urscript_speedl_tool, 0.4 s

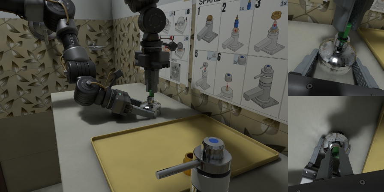R 24 177 644, 0 100 0, 71 0 -71, 14. L 9 250 640, 92 37 15, 17 0 -99, 71. Camera 264, 0 30 95, 100 1 0

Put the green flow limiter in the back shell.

speedl(in_tool([-0.008, -0.004, -0.001, 0.00, 0.00, 0.00]), a=5) # right
rq_move(236) # right
speedl(in_tool([0.000, 0.000, 0.000, 0.00, 0.00, 0.00]), a=5) # left
rq_move(111) # left
